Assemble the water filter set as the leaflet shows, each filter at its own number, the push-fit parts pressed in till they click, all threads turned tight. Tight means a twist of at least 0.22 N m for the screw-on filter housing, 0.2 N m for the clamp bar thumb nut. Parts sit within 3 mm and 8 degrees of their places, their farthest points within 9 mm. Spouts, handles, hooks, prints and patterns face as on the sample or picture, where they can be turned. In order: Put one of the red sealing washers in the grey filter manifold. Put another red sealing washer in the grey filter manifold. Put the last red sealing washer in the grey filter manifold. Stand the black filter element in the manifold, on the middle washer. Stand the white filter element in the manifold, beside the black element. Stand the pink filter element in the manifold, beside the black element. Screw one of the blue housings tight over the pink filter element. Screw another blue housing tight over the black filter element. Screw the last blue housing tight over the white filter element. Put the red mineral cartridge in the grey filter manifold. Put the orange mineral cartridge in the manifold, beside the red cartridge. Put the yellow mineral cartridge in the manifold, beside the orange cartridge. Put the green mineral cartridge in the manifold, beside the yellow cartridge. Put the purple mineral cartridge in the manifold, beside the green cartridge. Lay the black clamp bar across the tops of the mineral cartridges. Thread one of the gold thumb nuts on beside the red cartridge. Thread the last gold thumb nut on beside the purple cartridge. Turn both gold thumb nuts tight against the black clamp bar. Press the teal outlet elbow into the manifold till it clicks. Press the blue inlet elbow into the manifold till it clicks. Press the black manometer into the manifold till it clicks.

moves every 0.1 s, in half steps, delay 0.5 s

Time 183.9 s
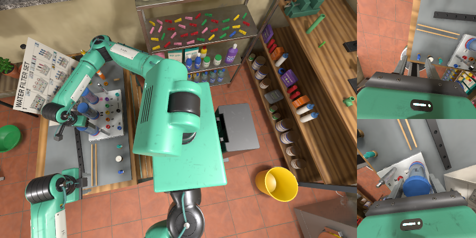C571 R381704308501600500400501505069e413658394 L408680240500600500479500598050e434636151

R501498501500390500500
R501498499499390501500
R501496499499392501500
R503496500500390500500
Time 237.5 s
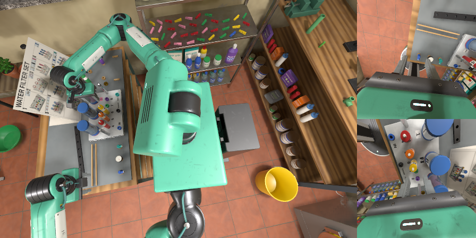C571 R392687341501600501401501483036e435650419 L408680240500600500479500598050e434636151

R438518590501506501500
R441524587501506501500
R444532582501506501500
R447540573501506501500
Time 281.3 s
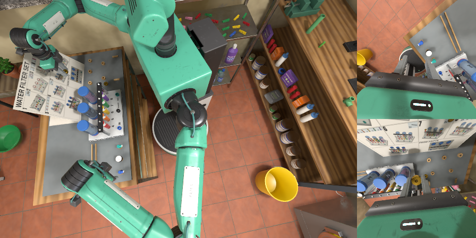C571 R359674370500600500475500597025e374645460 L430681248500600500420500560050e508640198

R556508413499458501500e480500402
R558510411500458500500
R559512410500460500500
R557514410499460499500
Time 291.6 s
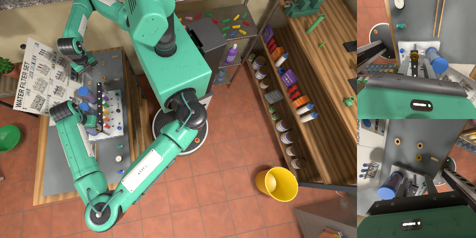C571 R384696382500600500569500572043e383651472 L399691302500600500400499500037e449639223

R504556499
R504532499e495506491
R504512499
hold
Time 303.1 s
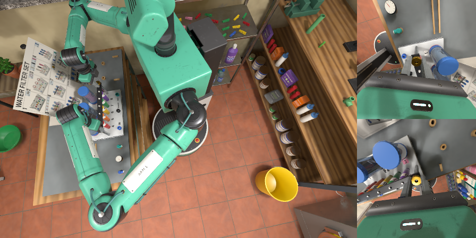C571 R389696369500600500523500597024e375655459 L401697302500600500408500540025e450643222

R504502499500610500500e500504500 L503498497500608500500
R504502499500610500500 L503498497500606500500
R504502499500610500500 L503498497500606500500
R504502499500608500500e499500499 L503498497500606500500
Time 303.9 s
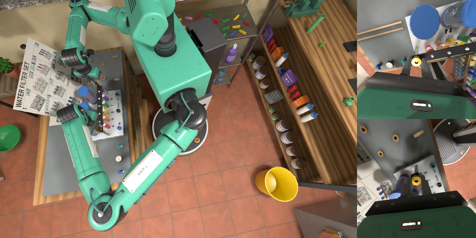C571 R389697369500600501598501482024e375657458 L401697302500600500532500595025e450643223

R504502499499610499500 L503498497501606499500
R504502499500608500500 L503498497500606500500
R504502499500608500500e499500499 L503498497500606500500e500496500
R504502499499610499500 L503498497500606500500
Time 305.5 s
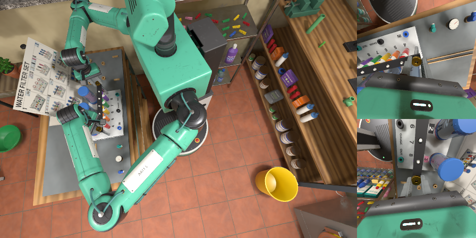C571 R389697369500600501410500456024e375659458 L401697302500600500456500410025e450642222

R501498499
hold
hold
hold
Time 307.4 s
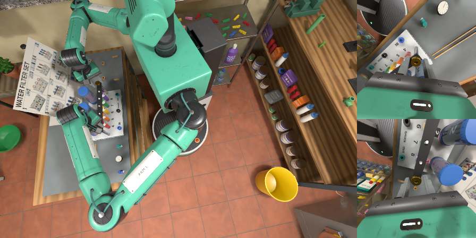C571 R389697369500600501424501435037e375659458 L401697302500600500445500416036e450643222

R503496500500390500500 L501498499500390500500
R503498497500390500500 L501498499500390500500
R501498499499390501500 L503498500501388501500
R503496500499390501500 L503498500501390501500
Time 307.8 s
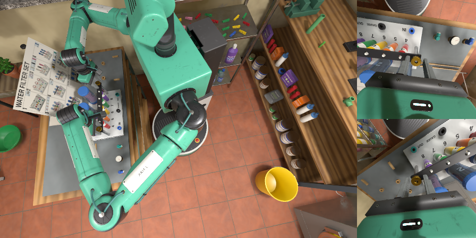C571 R389697369500600501495501400037e375659458 L401697302500600500523500403036e450644222

R503496500500390500500 L504498499500390500500e500496500
R503498500501390501500e497494497 L504498499500388500500
R501500499500390500500 L501498499500390500500
R503498497500390500500 L503498500500390500500
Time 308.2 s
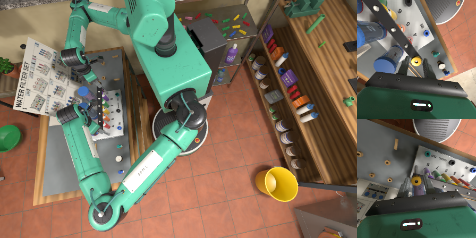C571 R389697369500600501570500429037e375658458 L401697302500600500588500452036e450643223

R504498499500392500500 L503500500500390500500
R503498500500392500500 L503498500499390501500
R503498500500390500500 L503498500500390500500
R503498500500390500500e499494501 L503498500500390500500
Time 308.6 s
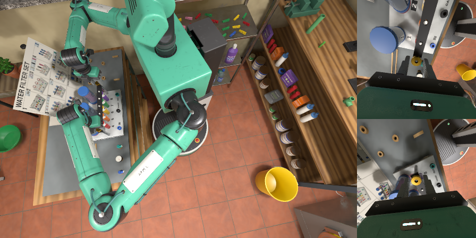C571 R389697369500600501600500503037e375657458 L401697302500600500595500532036e450643222

R503498500500390500500 L501500499500390500500
R503498500500390500500 L501500499500390500500
R503498500500390500500 L504500499500388500500
R501498499500390500500 L504498499500388500500e500494500
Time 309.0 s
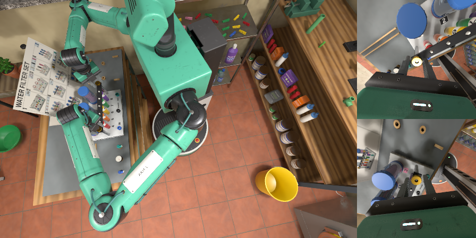C571 R389697369500600501566499575037e375657458 L401697302500600500541500591036e450643222

R501498499500388500500e499498499 L503498500500418500500
R503498500500390500500 L503498500500462500500
R503498500500420500500 L503498500
R503500500500464500500
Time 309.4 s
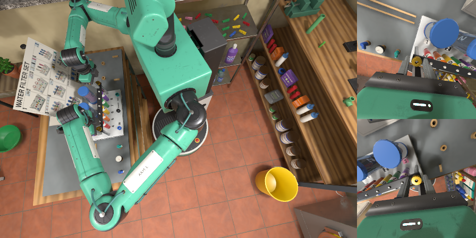C571 R389696369500600501480499598037e375656458 L401697302500600500451499587036e450645222

hold
hold
R504498499501500501473 L503498500500500500474
hold
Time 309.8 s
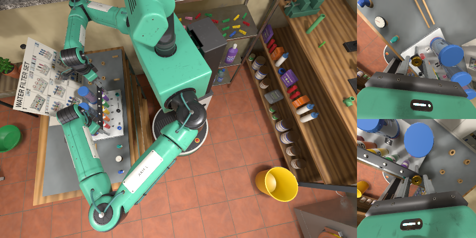C571 R389696369500600501416500554037e375656459 L401697302500600500416499555036e450643222

R504498499499508501500 L501498499499508501500
R504498499499546501500 L503498497499546501500
R504498499500586500500e499500499 L504498499500588500500
R504498499500606500500 L504498499500606500500
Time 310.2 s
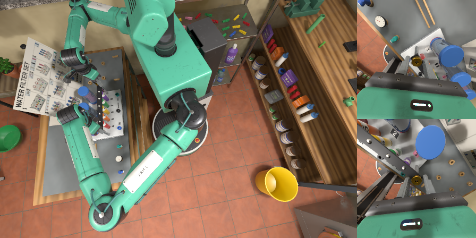C571 R389697369501600501411500546037e375656459 L401697302500600500417499555036e450643222

R504498499500610500500 L504498499500610500500
R504498499499610499500 L503498497500610500500
R504498499500610500500e499498501 L503498497500612500500
R504498499500610500500 L503498497500612500500
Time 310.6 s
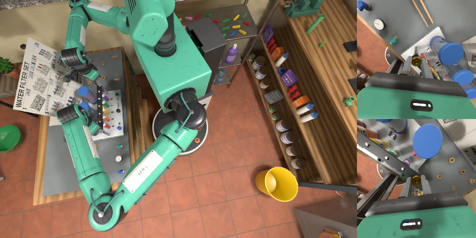C571 R389697369500600501424499565025e375656458 L401697302499600500431499573025e450643222

R504498499500610500500 L503498497500610500500
R504498499500610500500 L503498497500610500500
R504498499500608500500 L503498497500610500500
R504498499500608500500e499498499 L503498497500610500500
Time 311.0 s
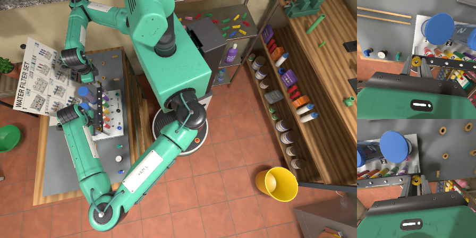C571 R389697369500600501485499599025e375657458 L401697302499600500496500600025e450643222

R504498499500610500500 L503498497500610500500
R504498499500610500500 L503498497500610500500e499494501
R504498499500610500500 L503498497500610500500
R504498499500610500500 L503498497500610500500
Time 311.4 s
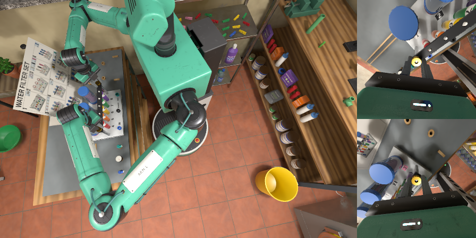C571 R389697369500600501563500577025e375657458 L401697302500600500572500570025e450644222

R504498499500610500500 L503498497500610500500
R504498499500608500500e499496499 L503498497500610500500
R504498499500608500500 L503498497500610500500
R504498499500610500500 L503498497500610500500
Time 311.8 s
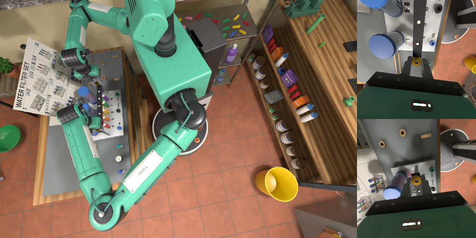C571 R389697369500600501600500507025e375657458 L401697302500600500600500495025e450643222

R504498499500610500500 L503498497500610500500e499494501
R504498499500610500500 L503498497500612500500
R504498499500610500500 L503498497500612500500
R504498499500610500500 L503498497500610500500
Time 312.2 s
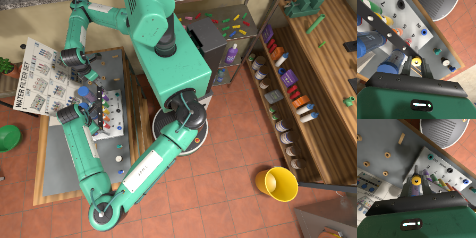C571 R389697369500600501566501425025e375657458 L401697302499600500555500417025e450644222

R504498499500608500500e500500500 L503498497500602500500
R504498499500608500500 L503498497500564500500
R504498499500602500500
R504498499500564500500
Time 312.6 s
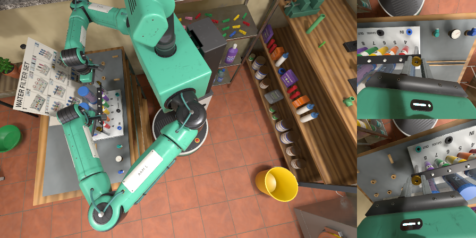C571 R389697369500600501500501400025e375658458 L401697302499600500486500401025e450643222

hold
hold
hold
R504498499500500500512 L503498497500500500512
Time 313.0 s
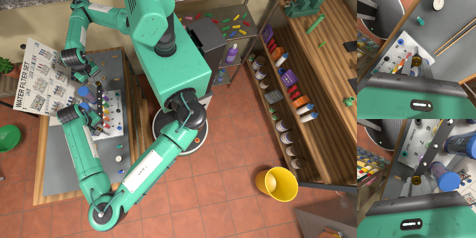C571 R389697369500600501426500432025e375659458 L401697302499600500427500432025e450643222

hold
hold
hold
R501498499500476500500 L501500501500474500500
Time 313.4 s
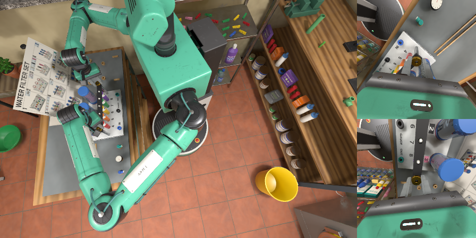C571 R389697369500600501410500455025e375659458 L401697302499600500426500433025e450643222

R501498499500432500500 L501500501500430500500
R503498500500402500500 L503498500500402500500
R503498500500392500500e499492501 L504498499500392500500
R504498499499390501500 L504498499500390500500
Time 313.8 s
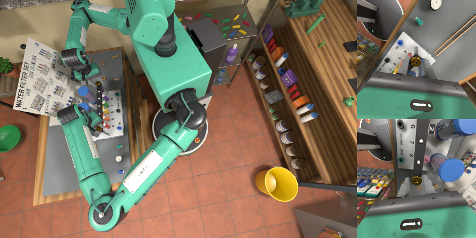C571 R390697369500600501410500455037e375659458 L401697302499600500425500433037e450643222

R503498500499390501500 L503498500500390500500e499494501
R503498500500390500500 L503498500500390500500
R501498499500390500500 L503498500499390501500
R501498499500390500500 L503498500500390500500
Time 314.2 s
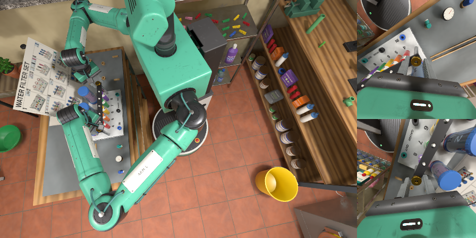C571 R389697369500600501437501422037e375659458 L401697302500600500461500408037e450643222

R503498500501392501500 L503498500501390501500
R503498500499392501500e500492497 L501498499500390500500
R504498499499390501500 L503500500500390500500
R503498500500390500500 L503500500499390501500
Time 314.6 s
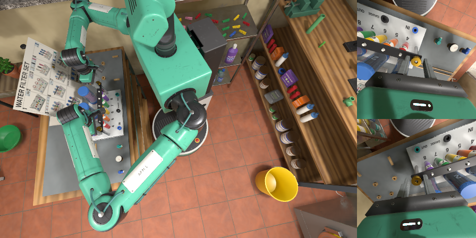C571 R390697369500600500514500401037e375658458 L401697302500600500541500409037e450643222

R503498500500390500500 L503498500499390501500
R501498499500390500500 L503498500500388500500e499496501
R501498499500392500500 L504498499500390500500
R503498500500390500500e500496500 L503498497500390500500
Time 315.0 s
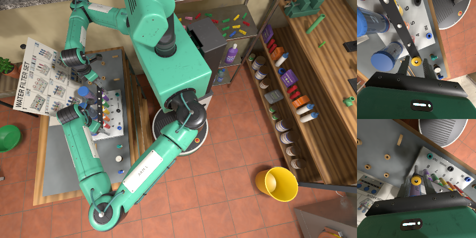C571 R389697369500600501588500452037e375657458 L401697302500600500598500478037e450644223

R504498499500388500500 L501498499500390503500
R504498499500390500500 L503500500499390501500
R503500500500390500500 L503500500500388500500
R501498499500392500500 L503498500500390500500
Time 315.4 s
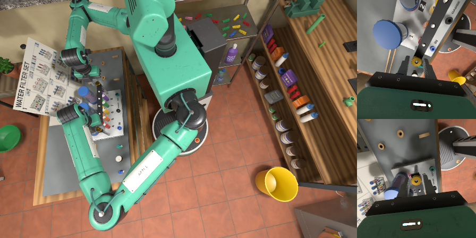C571 R389697369500600501595500531037e375658458 L401697302500600500582500557037e450643223

R501498499500392500500e497492497 L503498500500392500500
R503498500499390501500 L503498500500392500500
R503498500499392501500 L504498499499390501500
R503498500501392501500 L504498499499414501500
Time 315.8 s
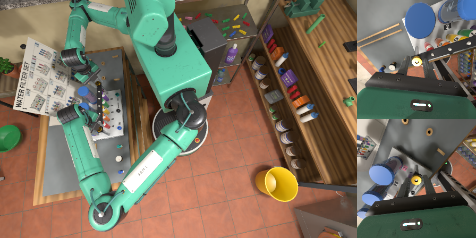C571 R390697369500600501550499587037e375657458 L401697302500600500523500597037e450643223

R503498500501392501500 L501500499500460500500
R503498500500416500500 L501500499
R503498500500458500500
L503498500500500500500
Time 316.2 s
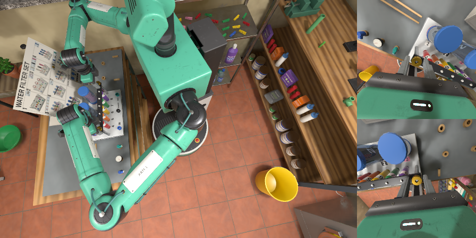C571 R389697369500600500471500596037e375656459 L401697302500600500445500583037e450644223

hold
hold
R501498499500502500473 L503498500500500500473
R501498499500508500500 L503498500500508500500
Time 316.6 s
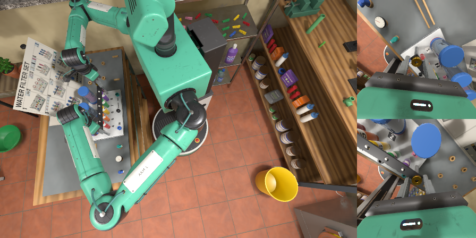C571 R389697369500600500414500551037e375656459 L401697302500600500417500556037e450645222

R503498500500546500500 L503498500500546500500
R504498499500586500500e499500499 L504498499500588500500e501494501
R504498499500606500500 L504498499500606500500
R504498499500608500500 L504498499500608500500
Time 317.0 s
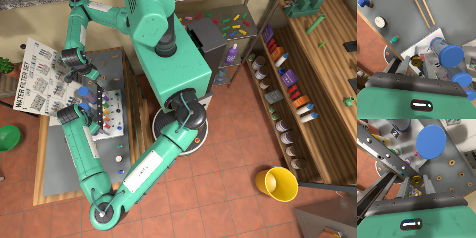C571 R389697369500600500411500546031e375656459 L401697302500600500417500556036e450645223

R504498499500610500500e499500499 L504498499500610500500
R504498499500608500500 L504498499500610500500
R504498499500610500500 L504498499500610500500
R504498499500610500500 L504498499501610499500
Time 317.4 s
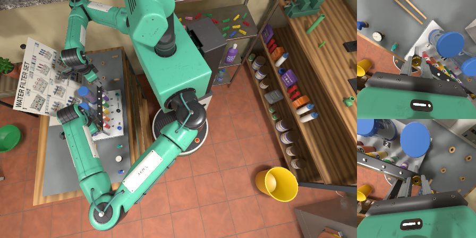C571 R389697369500600500439500579025e375656459 L401697302500600500449500586024e450644223

R504498499500608500500 L504498499501610499500
R504498499500610500500e499498499 L504498499501612499500e499494499
R504498499500610500500 L503498497501610499500
R504498499500610500500 L503498497501610499500
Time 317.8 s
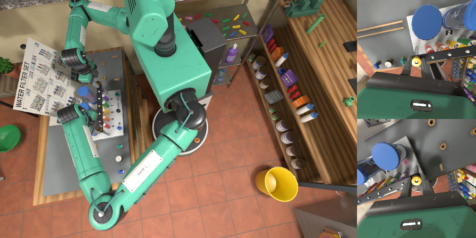C571 R389697369500600501517499599025e375656458 L401697302499600499529501596024e450644223

R504498499500608500500 L503498497501610499500
R504498499500608500500 L503498497500610500500
R504498499500610500500e499500499 L503498497500610500500
R504498499500610500500 L503498497499610499500
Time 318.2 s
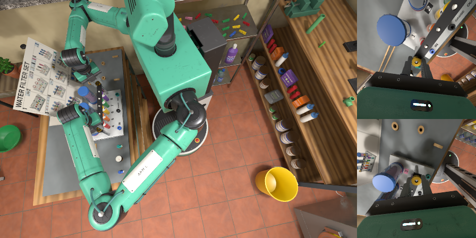C571 R389697369500600501584500555025e375657458 L401697302499600500590501544024e450644223

R504498499500608500500 L503498497499608499500
R504498499500610500500 L503498497500610500500
R504498499500610500500e500502500 L503498497499610499500e497494500
R504498499500610500500 L503498497499610499500
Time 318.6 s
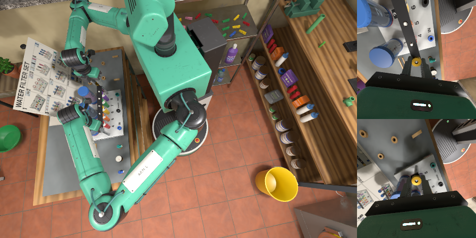C571 R389697369500600501594500466025e375658458 L401698302499600500589501454024e450644222

R504498499500610500500 L501498499500612500500
R504498499500610500500 L501498499500610500500
R504498499500610500500e499500499 L501498499500610500500
R504498499500608500500 L501498499500604500500
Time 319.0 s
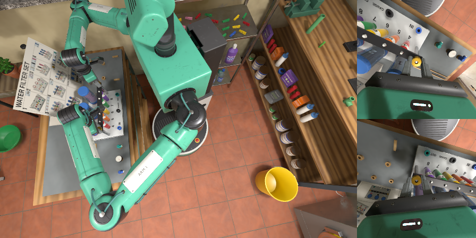C571 R389697369500600501549501413025e375658458 L401698302499600500537501407024e450644222

R504498499500608500500 L501498499500564500500
R504498499500602500500 L501498499500522500500
R504498499500566500500
hold
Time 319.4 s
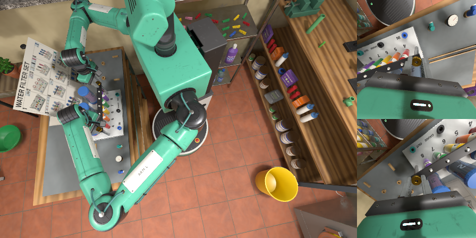C571 R389697369500600501469501405025e375659458 L401698302500600500456500410024e450643222

hold
hold
R504498499500500500511 L501498499500500500513
hold
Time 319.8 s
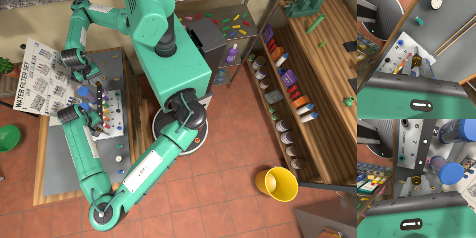C571 R389697369500600501411500454025e375660458 L401698302500600500425500434024e450644222

hold
hold
R501498499500474500500 L504498502500474500500
R503498500500432500500e499494499 L504498502500430500500e499494501
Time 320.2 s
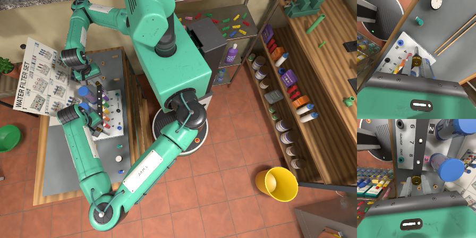C571 R389697369500600501410500456036e375660458 L401698302500600500425500434030e450644222

R503498500500402500500 L503498500499402501500
R503498500499392501500 L503498497499392501500
R503500500499390501500 L504500499500390500500
R501498499501390501500 L503498500500390500500
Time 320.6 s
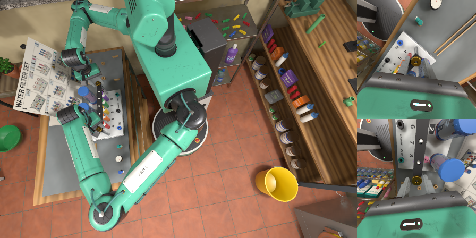C571 R389697369500600501414501449036e375660458 L401698302500600500430500428037e450644222

R501498499501390501500e496492496 L503498500500388500500
R503498500500390500500 L501498499501388501500
R504498499500392500500 L501498499501390501500e503500497
R504498499500392500500 L503498500500390500500
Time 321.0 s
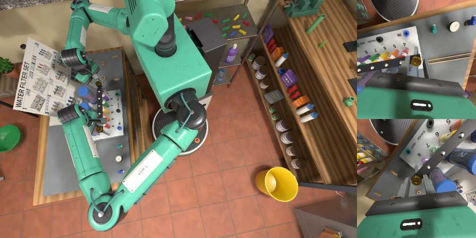C571 R389697369500600500473500404036e375659458 L401698302500600500500500400037e450643222

R503498500500390500500 L503500500500390500500
R503498500500390500500 L503500500500390500500
R501498499500390500500 L503498500500390500500
R501498499500390500500 L503498500500390500500e499496501
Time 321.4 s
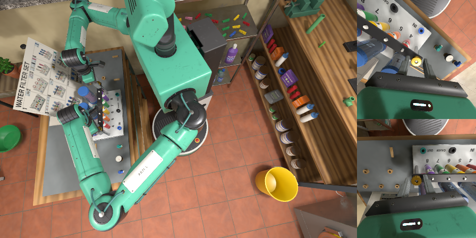C571 R389697369500600501553501415036e375658458 L401697302499600500574500433037e450643222

R503498500500390500500 L504498499499390501500
R503498500500392500500e500496503 L504498499499390501500
R503498500500392500500 L503498500500390500500
R503498500500392500500 L501498499500390500500
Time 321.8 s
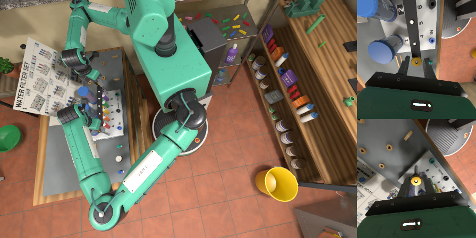C571 R390697369500600501596500471036e375658458 L401698302500600500600500499037e450644223

R504498499500390500500 L501500499500390500500
R501498499500390500500 L503498500499390501500
R501498499500392500500e499496501 L503498500499392501500
R503498500500392500500 L503498500500390500500
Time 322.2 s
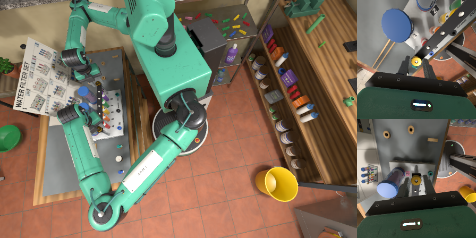C571 R389697369500600501587500550036e375657458 L401697302500600500569500573037e450643223

R503498500500388500500 L503500500500388500500
R503498500500390500500 L504500499499390501500
R503498500500390500500 L504498499499414501500
R503498500501390501500e497494497 L503498500500458500500
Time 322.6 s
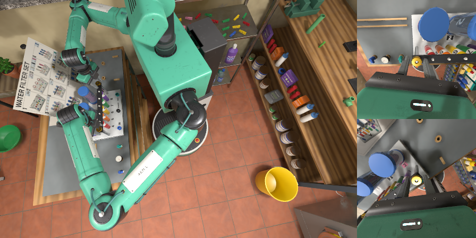C571 R389697369500600501523499597036e375657458 L401697302500600500493500600037e450644223

R503500500501416501500 L501498499
R503498497500458500500
L503498500500500500500
L503498500
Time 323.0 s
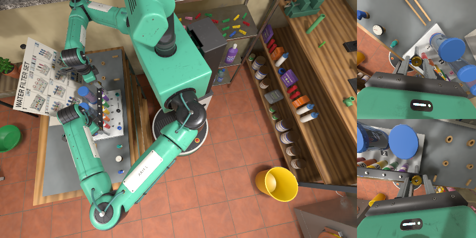C571 R389697369500600500443500582036e375656459 L401698302500600500423500564037e450645223

R503498500
hold
hold
R503500500
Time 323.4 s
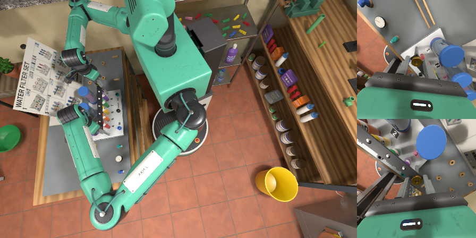C571 R389697369500600501411500546036e375656459 L401698302500600500417500556037e450645223

hold
R503498500
hold
R503498500
R503498500500500500474 L503498500501500501473
hold
